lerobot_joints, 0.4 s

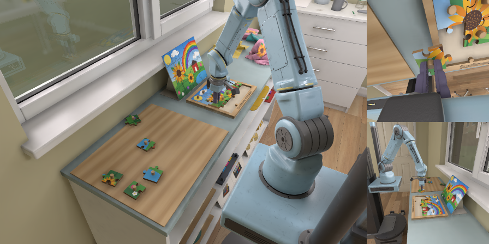R joints 41 36 7 119 -16 30 -31, 419 -251 880, 0 1 -100, -6 -100 -1, 11. Torso joints 530. Base. Camera 72 604 1504, 40 -67 -63, -86 -51 0
{"j1.pos": 40.5, "j2.pos": 35.8, "j3.pos": 7.0, "j4.pos": 119.3, "j5.pos": -16.1, "j6.pos": 29.7, "j7.pos": -31.5, "grip.pos": 15, "t1.pos": 530.2, "forward.pos": 0.0, "left.pos": 0.0, "turn_left.pos": 0.0}

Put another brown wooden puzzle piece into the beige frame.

{"j1.pos": 44.2, "j2.pos": 40.4, "j3.pos": 6.9, "j4.pos": 111.9, "j5.pos": -16.9, "j6.pos": 32.9, "j7.pos": -35.4, "grip.pos": 9, "t1.pos": 530.1, "forward.pos": 0.0, "left.pos": -0.1, "turn_left.pos": 0.0}
